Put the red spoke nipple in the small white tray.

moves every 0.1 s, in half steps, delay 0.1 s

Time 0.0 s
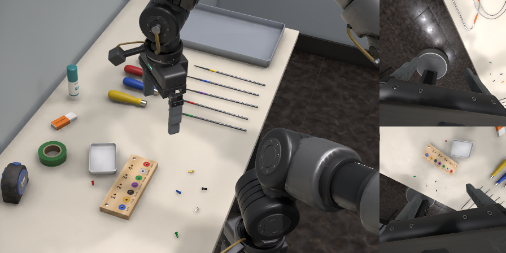C542 R501699471500600500457500590110e536600513 L537708377500600500457500590110e571608333

hold
R500506500 L500506500
R500520500e500520500 L500520500e500520500
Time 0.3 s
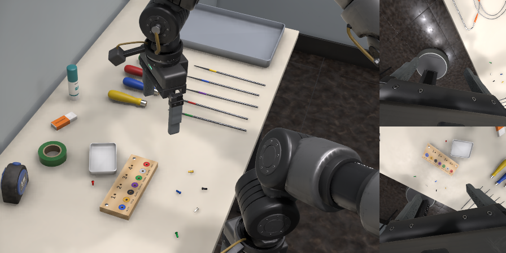C542 R501699471500600500457500590110e536600513 L537708377500600500457500590110e571609333

R500536500e500538500 L500536500e500538500
R500546500e501546502 L500546500e502546499
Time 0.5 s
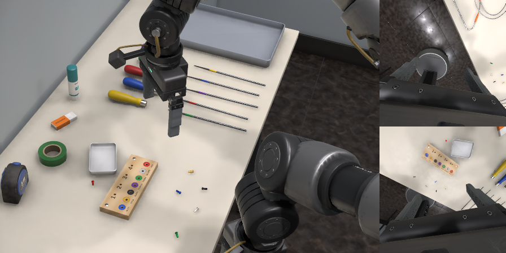C542 R501701471500600500457500590110e535601513 L537710377500600500457500590110e571610333

R500540500e503542500 L500540500e502542499
R500528500e503530500 L502528499e502530499
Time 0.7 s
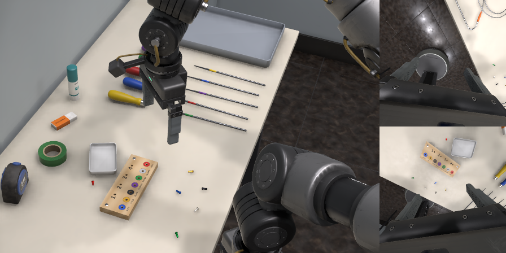C542 R501707472500600500457500590110e536608513 L537716377500600500457500590110e571617333

hold
hold
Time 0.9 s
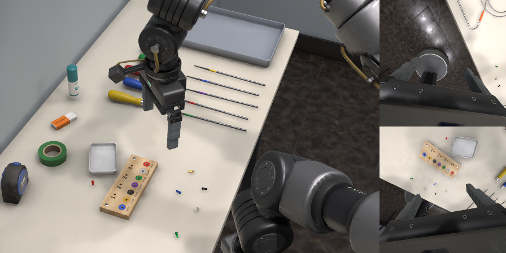C542 R501709472500600500457500590110e536610513 L537718377500600500457500590110e571619333

hold
L500502500
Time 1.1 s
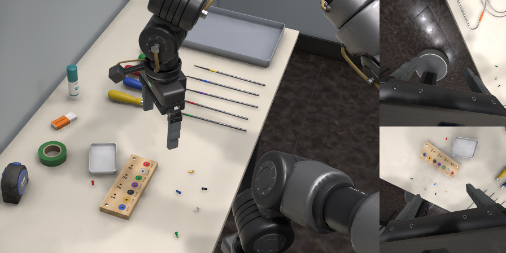C542 R501708471500600500457500590110e536610513 L537717377500600500457500590110e571618333

hold
R500500500500500500486
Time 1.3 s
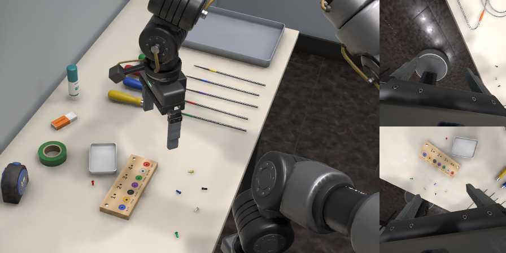C542 R501709472500600500457500590110e536610513 L537718377500600500457500590110e571618333

R486506498500504503500
R464516494497508507460
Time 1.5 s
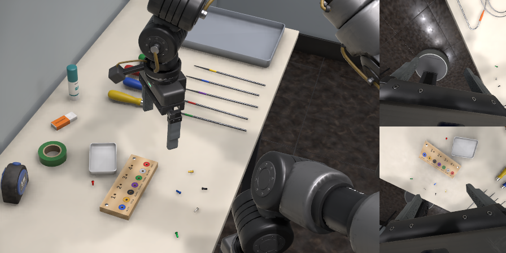C542 R500709471500600500457500590103e535610513 L537718377500600500457500590110e571619333

R436530489495516511463
R415542486493520515460
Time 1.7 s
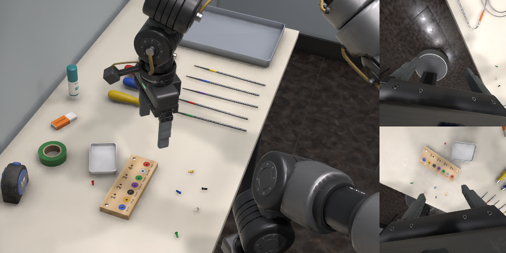C542 R496711471497600499460500592082e534611512 L537718377500600500457500590110e571619333

R405554486493524517462
R409560488494524519460
